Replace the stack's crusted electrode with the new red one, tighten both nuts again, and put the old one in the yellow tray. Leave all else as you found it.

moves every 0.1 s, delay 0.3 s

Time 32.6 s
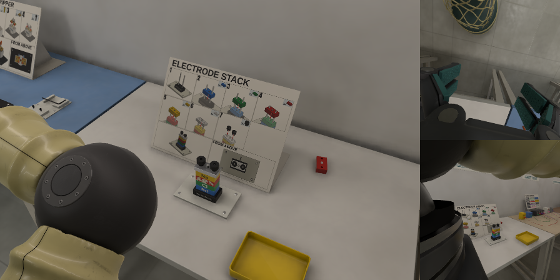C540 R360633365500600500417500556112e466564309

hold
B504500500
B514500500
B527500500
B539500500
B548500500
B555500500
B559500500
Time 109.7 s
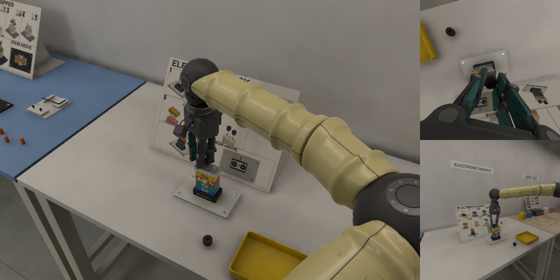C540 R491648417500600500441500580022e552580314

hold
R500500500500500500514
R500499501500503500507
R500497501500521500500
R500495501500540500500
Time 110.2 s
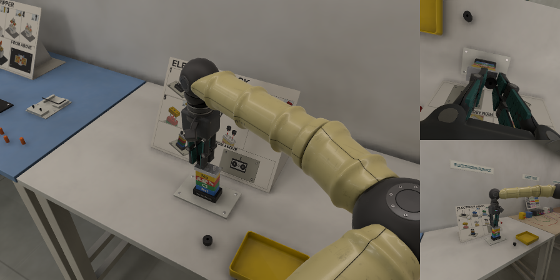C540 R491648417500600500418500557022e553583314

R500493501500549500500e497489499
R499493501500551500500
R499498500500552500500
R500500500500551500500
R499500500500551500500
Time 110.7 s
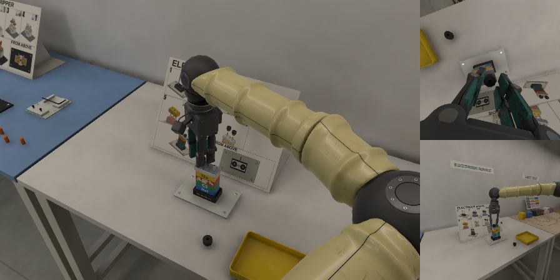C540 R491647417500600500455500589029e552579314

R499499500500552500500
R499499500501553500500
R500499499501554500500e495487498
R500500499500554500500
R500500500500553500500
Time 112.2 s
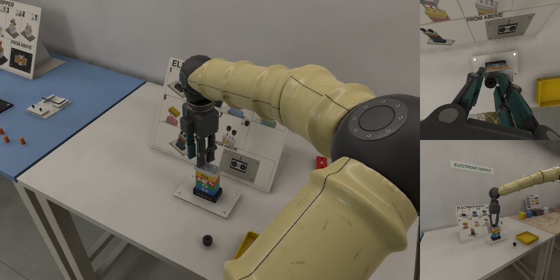C540 R491646417500600500559500419029e538552313

R500505500500554500471
R500504500500537500500
R500501499500515500500
hold
R500500501500498500500
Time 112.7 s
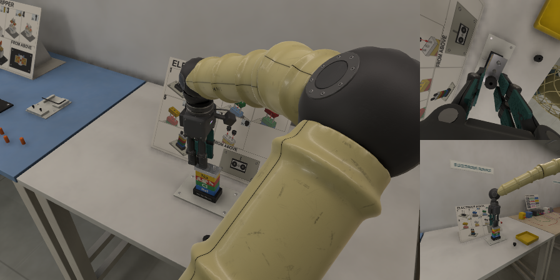C540 R491648417500600500454500411026e528541314

R500500501500480500500
R500500501500458500500
R500500501500446500500
R500500501500443500500
R500500502500444501500
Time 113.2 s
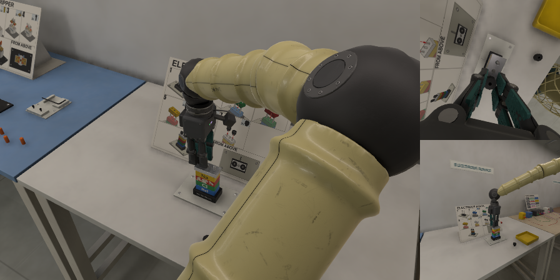C540 R491648417500600500459500409020e528541314

R500500502500445501500
R501500502500445501500
R501500502501445500500
R501500502501446500500
R501500502500446501500
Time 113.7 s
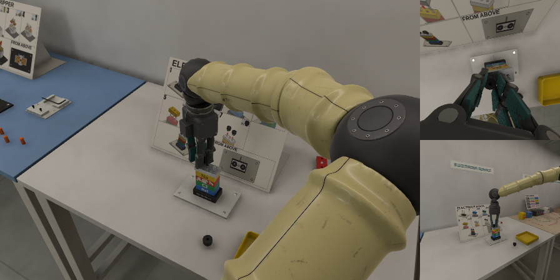C540 R491648416500600500563499422020e538553313

R501500502500445501500
R501500502501445500500
R501500502501445500500
R501500502500446501500
R501500502500446501500
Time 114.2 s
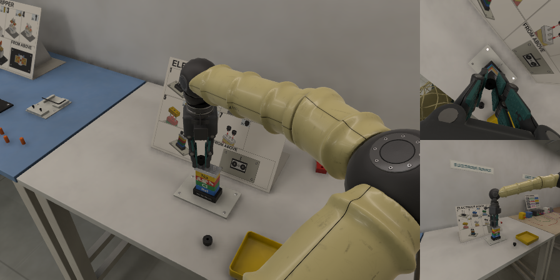C540 R491648416500600500599500512020e545563313

R501500502500445501500
R501500502501446500500
R501500502501447500500e507519501
R501500502500447500500
R501500502500448501500
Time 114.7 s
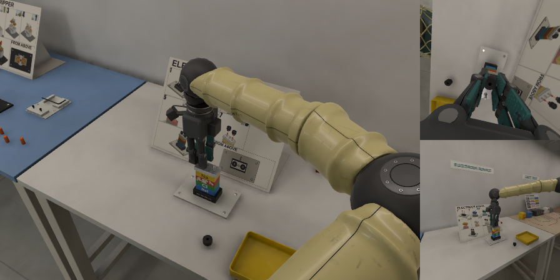C540 R491648416500600500543500590020e549572314

R501500502500448501500
R501500502500448500500
R502500502500448500500
R502500502500461500500
R502500502500482500500
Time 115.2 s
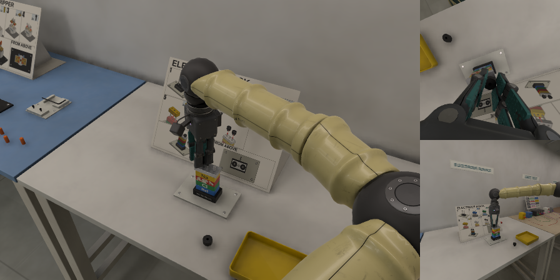C540 R491648416500600499450500587020e552580314

hold
hold
R501500502501499500514
R500499501501503500509
R500497501500521500500
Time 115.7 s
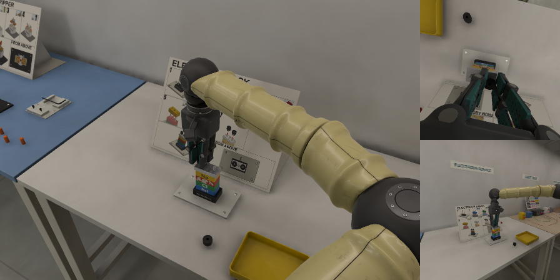C540 R491648416500600499418500557020e553583315

R500494500500540500500
R500494500500549500500e497488498
R500496500500550500500e497490499
R500499500500551500500e497490499
R499500500500551500500
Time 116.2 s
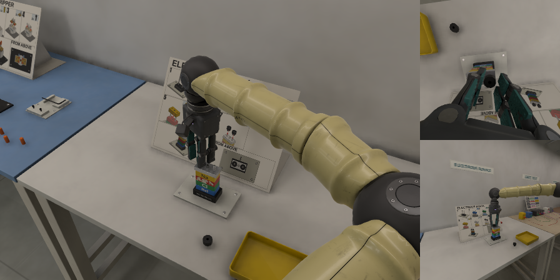C540 R491647417500600500439500580029e552580314

R499499500500551500500
R500499500500551499500
R499500500500551500500
R499499500500551500500
R500499500500551500500
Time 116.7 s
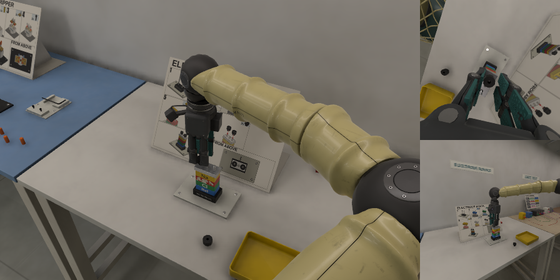C540 R491646417500600500539500592029e550574313

R500499500500550500500
R499501500501550500500
R499502500500551500500e493487499
R500504500500551500500
R500505500500547500471
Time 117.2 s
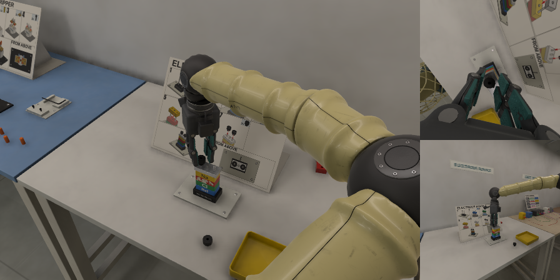C540 R491646417500600500598500521029e546565313

R500503500500530500500
hold
hold
R499500501500496500500
R499500501500479500500
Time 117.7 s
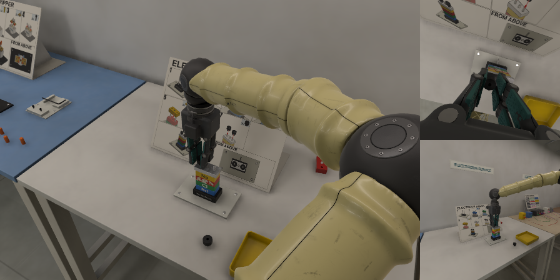C540 R491648417500600500587500450021e542558313

R499500501500461500500
R500500501500453500500
R500500501501451500500
R500500501501451500500
R500500501500451500500
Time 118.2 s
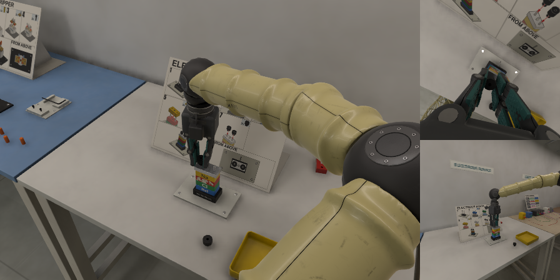C540 R491648417500600500599500484020e543561313

R500500501500451500500
R500499501500450500500
R500498501500450500500
R501498501500451500500
R501497501500451500500
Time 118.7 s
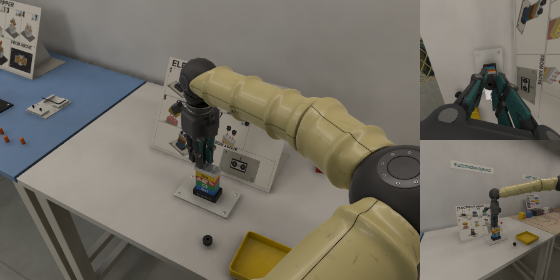C540 R491648417500600500574500568020e548569313

R501496501500454500500
R501496501500471500500e504510500
R501496501500489500500
hold
hold
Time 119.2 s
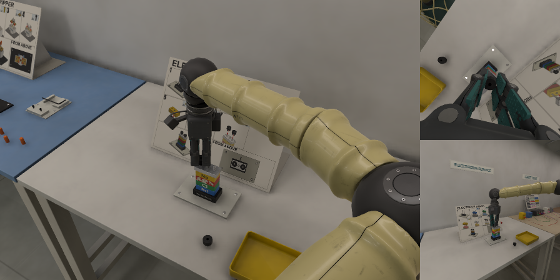C540 R491648416500600500503500600020e550575314

R501498501501499500515
R501499501501502500509
R500498501500516500500
R499497501500531500500
R499499500500538499500
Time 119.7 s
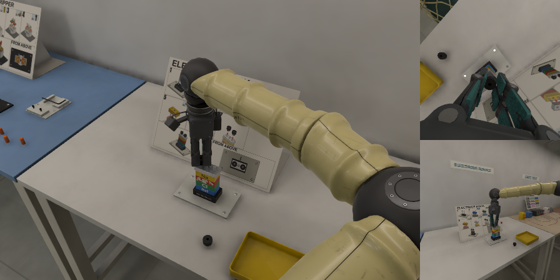C540 R491648416499600500494500600021e551577314

R500502500500537500471
R500503500500523500500
R500501501500508500500
hold
R500501501500497500500
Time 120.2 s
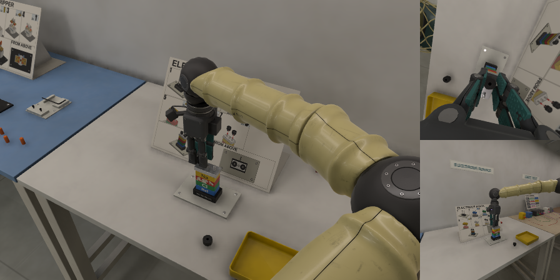C540 R491648416499600500549500587021e549573313

R500501501500480500500
R500501501500463500500
R500500501500455500500
R500499501500454500500
R500498501500453500500
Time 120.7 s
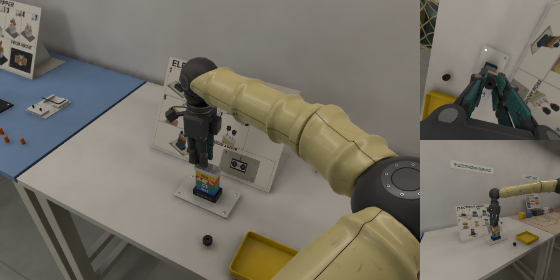C540 R491648416500600500541500591021e549573313

R500498501501456500500
R500499501501473500500
R500499501500490500500
hold
hold
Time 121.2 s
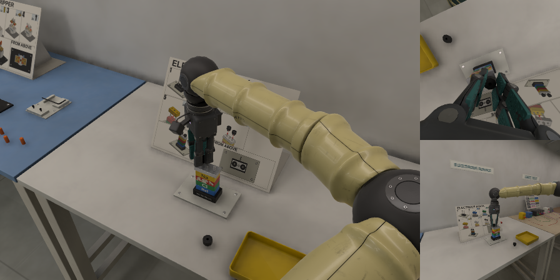C540 R491647416500600500456500590021e551578314

R500493501
R500487501
R500484501e500497499
R500486501
R500492500
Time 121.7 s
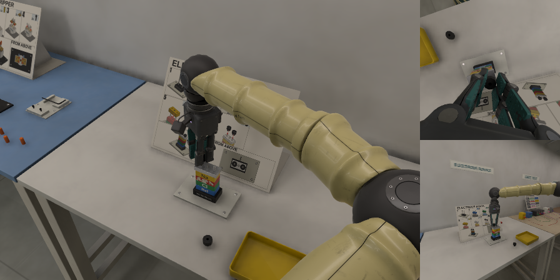C540 R491645417500600499453500588020e551579314

hold
hold
hold
R494498497500501500500
R486496494500504500500
R476499490500508500500
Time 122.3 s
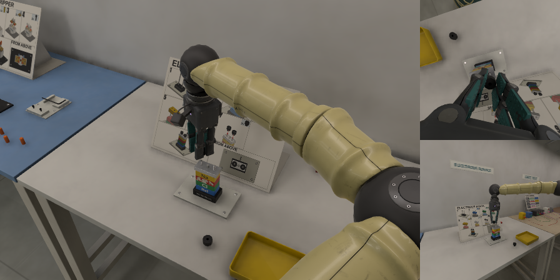C540 R491641417500600500453500588020e551577313

R467506487500511500500
R461520484500517500500
R459532483500522500500
R462542484500525501500
R468548486500525501500
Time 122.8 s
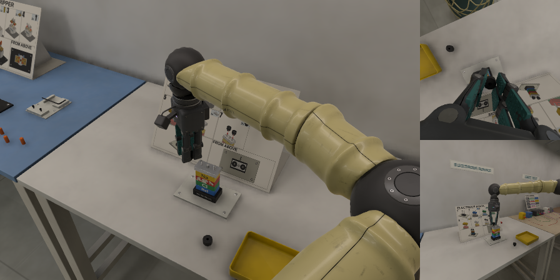C540 R481641413500600500462500593020e549575315

R477549490500522501500
R485546494500517501500e497519513
R493538497500511500500e500519509
R498528499500506500500e500514506
R499517499
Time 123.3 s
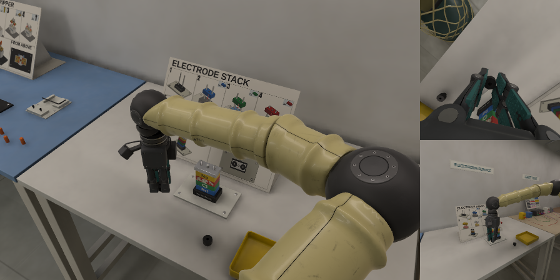C540 R463664405500600500505500600020e545577323

R499509500
R500504500
hold
R500503500500500500500
hold
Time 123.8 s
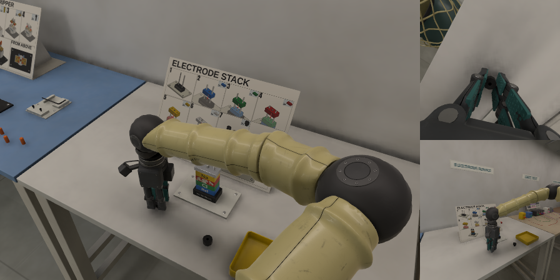C540 R461677405500600499516501599020e544584326

R500503500500500500514
hold
hold
hold
hold
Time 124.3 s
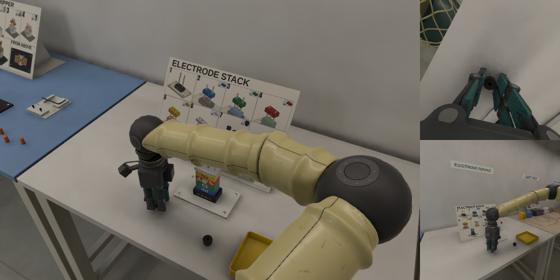C540 R461678405500600500516500599034e544584326

hold
hold
R500494500
R500487500
R501478500500501500500
R502471501500503500500
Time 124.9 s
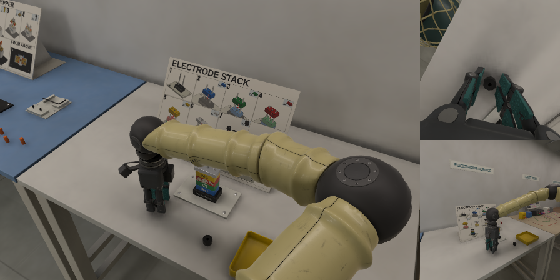C540 R461678405500600500516500599035e544584326

R508462503500505500500
R515456505500507500511
R523454507500510500500
R530456509500511500500
R536460511500511500500
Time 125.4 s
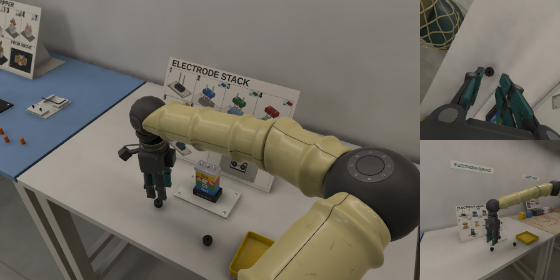C540 R464662406500600500522500598035e545577322

R540465512500511500500
R540474512499510500500
R538483512500509499500
R531496510500506499500e506505495
R522507507500504499500
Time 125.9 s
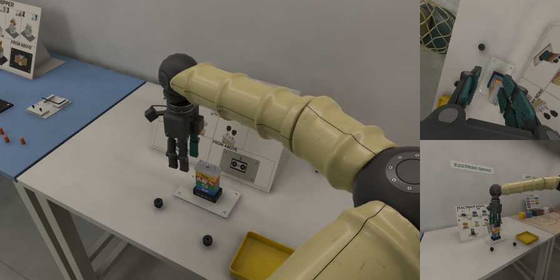C540 R480642410499600500539500592046e548568312

R512513504
R504512501500501500500
R500506500
hold
hold
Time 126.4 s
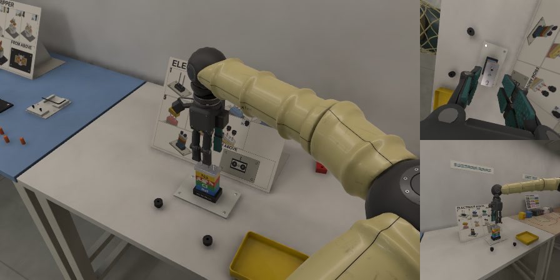C540 R495641414500600500549500587046e551570309

hold
R499500500
R498500500
hold
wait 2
R501505500
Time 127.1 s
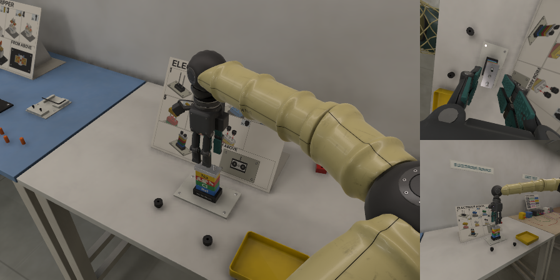C540 R495642414499600500549500587046e551571309

R501511500
R501519500
R500524500
R500526500
R500524500
R500518500
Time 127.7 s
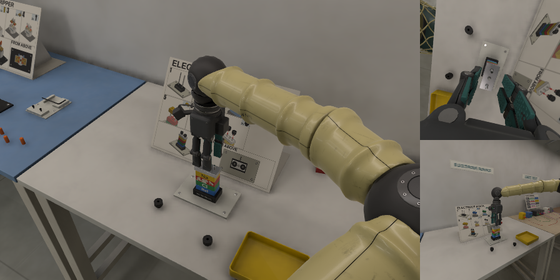C540 R495646414499600500549500587046e552573310

R499511500
R499504500
hold
R500499500500500500460
R500500500500500500460
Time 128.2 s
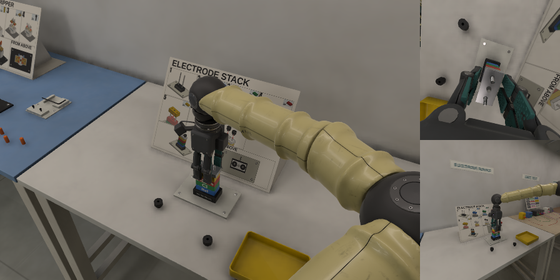C540 R495658414499600500549500587046e553577312

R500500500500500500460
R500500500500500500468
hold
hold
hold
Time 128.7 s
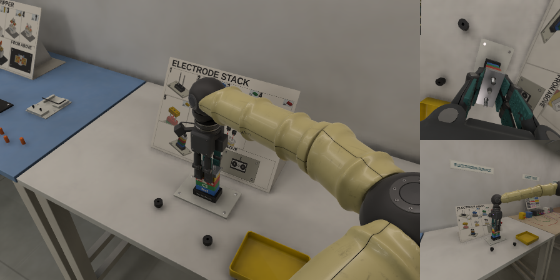C540 R495658414499600500549500587032e553578312

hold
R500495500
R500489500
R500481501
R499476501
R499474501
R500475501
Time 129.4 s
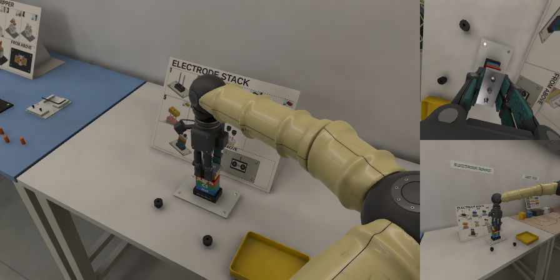C540 R495656414499600500549501587032e553577311

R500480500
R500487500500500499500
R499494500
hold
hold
